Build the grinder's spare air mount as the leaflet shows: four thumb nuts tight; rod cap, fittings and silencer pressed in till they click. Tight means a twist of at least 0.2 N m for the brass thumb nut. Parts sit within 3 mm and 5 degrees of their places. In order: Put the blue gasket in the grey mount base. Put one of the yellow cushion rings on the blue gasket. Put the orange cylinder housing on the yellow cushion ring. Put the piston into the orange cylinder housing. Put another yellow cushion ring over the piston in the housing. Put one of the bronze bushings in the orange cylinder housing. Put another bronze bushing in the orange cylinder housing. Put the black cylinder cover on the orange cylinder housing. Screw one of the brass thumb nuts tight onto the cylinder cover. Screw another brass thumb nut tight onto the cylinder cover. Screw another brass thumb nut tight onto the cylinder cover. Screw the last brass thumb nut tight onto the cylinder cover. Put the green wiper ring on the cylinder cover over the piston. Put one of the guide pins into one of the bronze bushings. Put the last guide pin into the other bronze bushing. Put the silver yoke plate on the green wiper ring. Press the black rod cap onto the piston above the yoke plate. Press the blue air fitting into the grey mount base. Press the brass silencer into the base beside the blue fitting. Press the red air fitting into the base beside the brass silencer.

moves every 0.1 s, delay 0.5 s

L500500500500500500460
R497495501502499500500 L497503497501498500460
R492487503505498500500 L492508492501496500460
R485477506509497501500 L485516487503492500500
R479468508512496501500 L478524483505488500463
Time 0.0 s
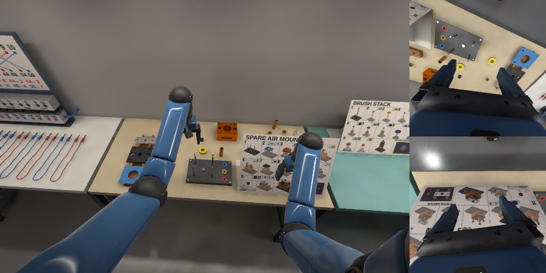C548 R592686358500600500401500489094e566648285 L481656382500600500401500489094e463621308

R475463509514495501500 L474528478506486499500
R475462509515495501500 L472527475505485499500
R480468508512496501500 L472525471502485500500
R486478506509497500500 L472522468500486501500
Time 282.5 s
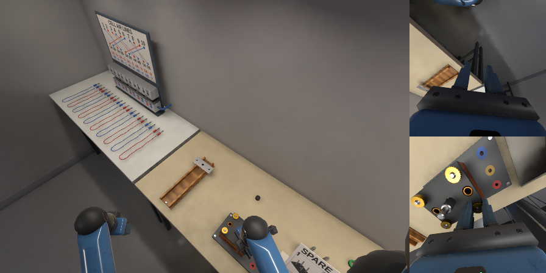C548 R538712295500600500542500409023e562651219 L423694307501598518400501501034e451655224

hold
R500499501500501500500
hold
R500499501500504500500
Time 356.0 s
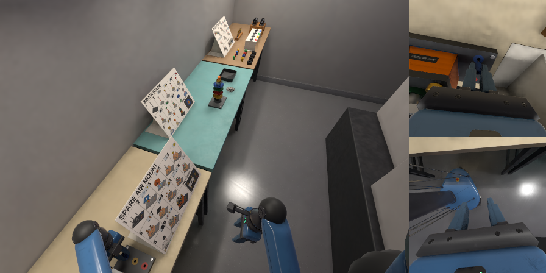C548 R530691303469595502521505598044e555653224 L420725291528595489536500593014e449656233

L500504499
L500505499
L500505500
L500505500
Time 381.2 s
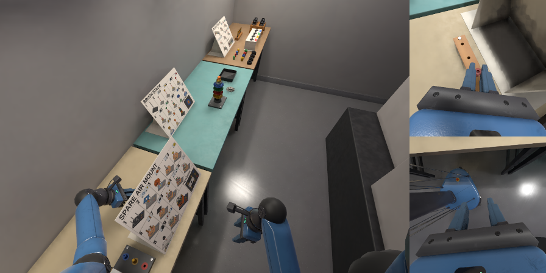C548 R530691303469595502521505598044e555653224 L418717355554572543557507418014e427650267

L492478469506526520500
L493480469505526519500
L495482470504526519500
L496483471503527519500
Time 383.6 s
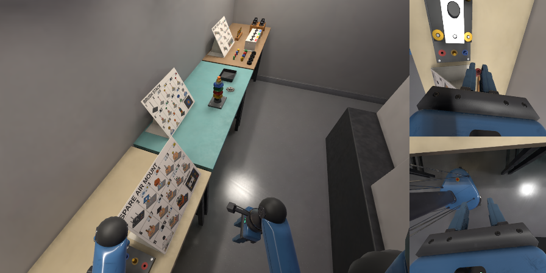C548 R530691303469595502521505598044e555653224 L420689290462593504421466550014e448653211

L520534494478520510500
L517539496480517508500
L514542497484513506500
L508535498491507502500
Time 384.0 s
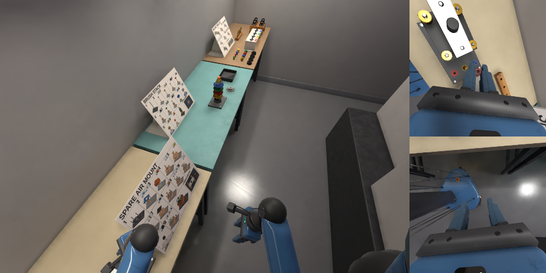C548 R530691303469595502521505598044e555653224 L428698286445583496452472583014e438652211

L503524499497502500500
L501512500
L500504500
hold
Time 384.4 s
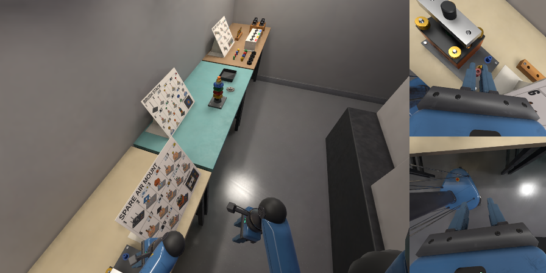C548 R530691303469595502521505598044e555653224 L436714283430571490481495598014e436655221

hold
hold
L500501499
L500503499
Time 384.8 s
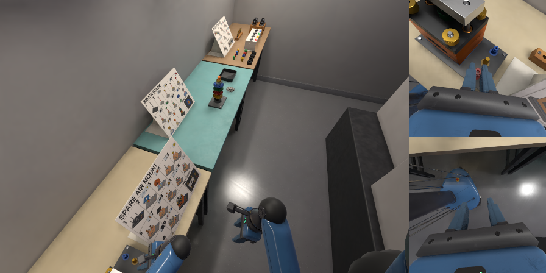C548 R530691303469595502521505598044e555653224 L438723283429570489485500599014e438656227

L500505499
L500505500
L500505500
L500505500
L500505500
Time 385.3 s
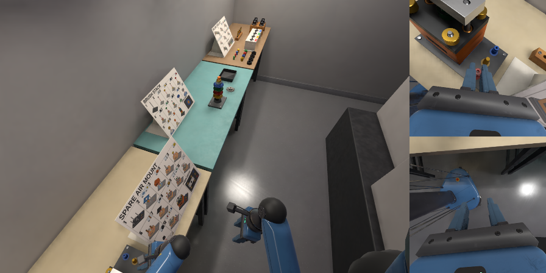C548 R530691303469595502521505598044e555653224 L438724283429570489485500599014e438656227

L500507500
L500500500
hold
hold
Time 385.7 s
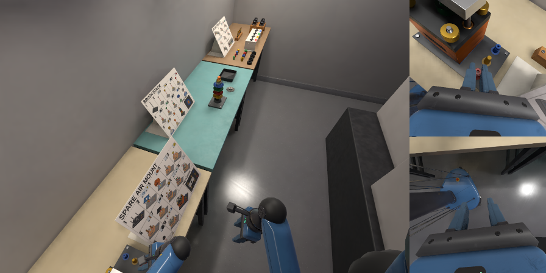C548 R530691303469595502521505598044e555653224 L438726283429570489485500599014e439656227

hold
hold
hold
L500500500
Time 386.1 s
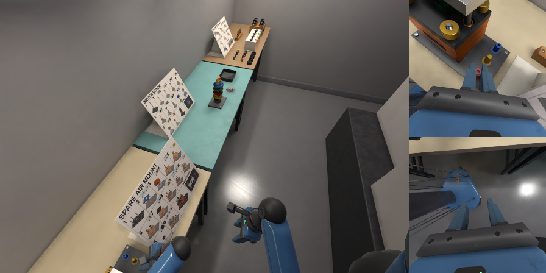C548 R530691303469595502521505598044e555653224 L437726283429569489485500599014e438656228

L500501501
L500501502
L499501502
L499501500
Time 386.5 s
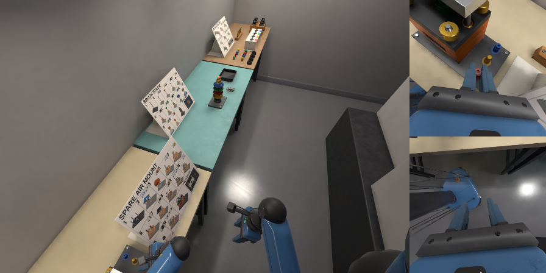C548 R530691303469595502521505598044e555653224 L438726283429570489485500599014e439656227

L498501499
L498501498
hold
L499501497
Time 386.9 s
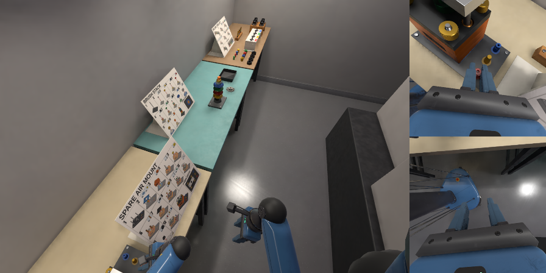C548 R530691303469595502521505598044e555653224 L438727283429570489485500599014e439656228

L501501497
L502500498
L501500499
L501500500
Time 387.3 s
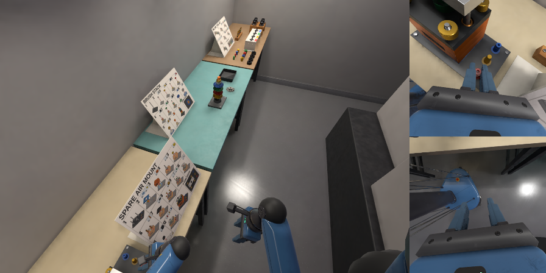C548 R530691303469595502521505598044e555653224 L437727283429570489485500599014e438656227

L501501501
L500501502
L499500501
L499500499
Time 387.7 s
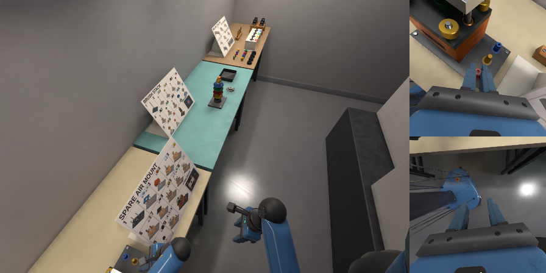C548 R530691303469595502521505598044e555653224 L438727283429570489485500599014e439656227

hold
hold
L500499499
hold
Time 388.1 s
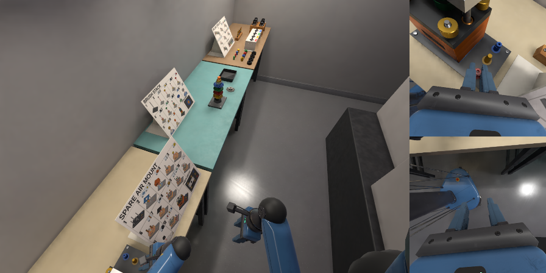C548 R530691303469595502521505598044e555653224 L438728283429570489485500599014e439656228

hold
L500502500
L500503500
L500504499
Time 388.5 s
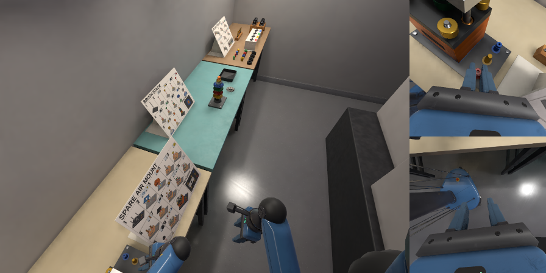C548 R530691303469595502521505598044e555653224 L438728283429570489485500599014e439656228

L500504499
hold
L500500500500500500500
hold
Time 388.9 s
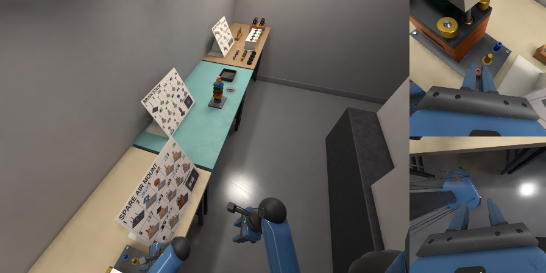C548 R530691303469595502521505598044e555653224 L438728283429570489485500599014e439656228

hold
hold
hold
hold
L500499499
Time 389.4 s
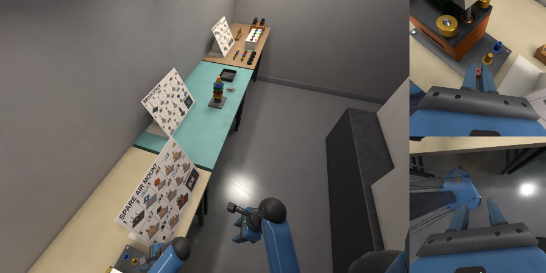C548 R530691303469595502521505598044e555653224 L438728283429570489485500599014e439656228

hold
hold
hold
hold
L500499499500500500514
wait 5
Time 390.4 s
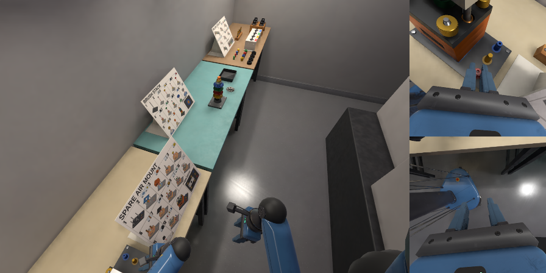C548 R530691303469595502521505598044e555653224 L438728283429570490485499599014e439656228

hold
hold
R501492498501501501506 L500491501
R502483495502502502500 L500482500
R503475492502503502500 L504477499501500499500
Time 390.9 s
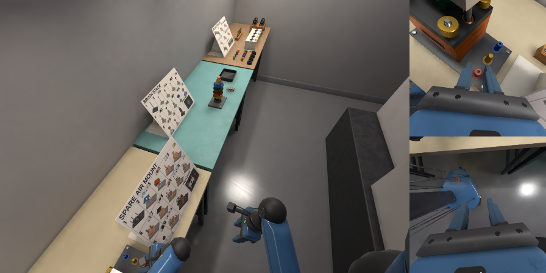C548 R530691303469595502521505598044e555653224 L438728283429570489485500599028e439656228

R504470490503503503500 L511476499504501499522
R504474491503503503500 L522475503510502498500
R502482494 L529474508516503498500
R501491497500501501500 L527474520517504499500
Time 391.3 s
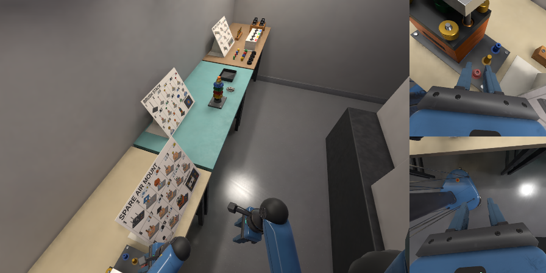C548 R530689302468595503522504598044e555653223 L438725283429570489485500599028e438656227

L521475532516504501500
R500500501 L516477538513502503500
L512481537510501504500
L509486529508501503500
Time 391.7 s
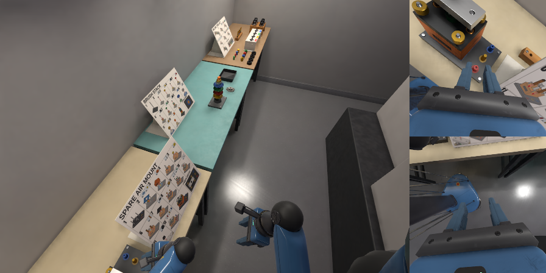C548 R532678299465593509526501597050e553652220 L445714284431572499487489599034e435655225

L507489519506501502500
L504494508
L501498502
hold
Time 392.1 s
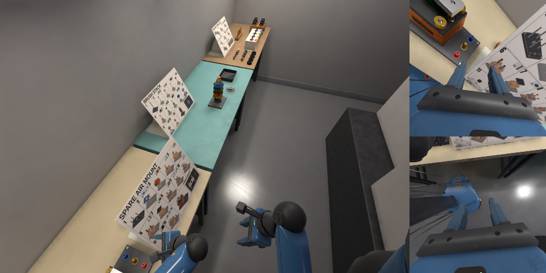C548 R532676298464593509526501596050e553651219 L454704298430569518492467594050e437656230

hold
hold
hold
hold
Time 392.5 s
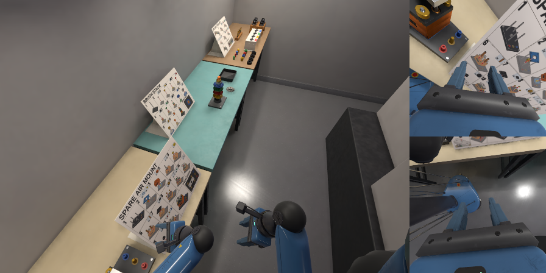C548 R532676298464593509526501596050e552651219 L456700305428566523494461592050e442657234

hold
hold
hold
hold
hold
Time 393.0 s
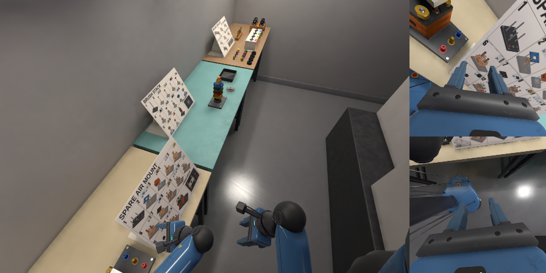C548 R532676298464593509526501596050e552651219 L456700305428566523494461592050e442656234

hold
hold
hold
hold
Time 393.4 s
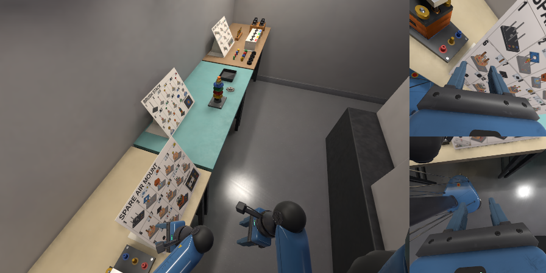C548 R532676298464593509526501596050e553651219 L456700305428566523494461592050e442657234

hold
hold
hold
hold
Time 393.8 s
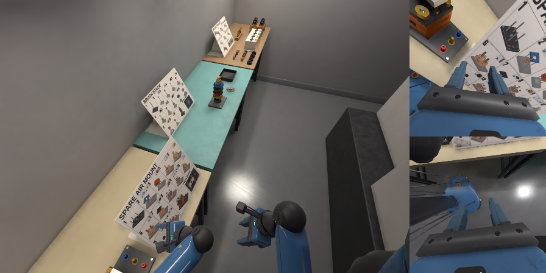C548 R532676298464593509526501596050e553651219 L456700305428566523494461592050e442656234

done
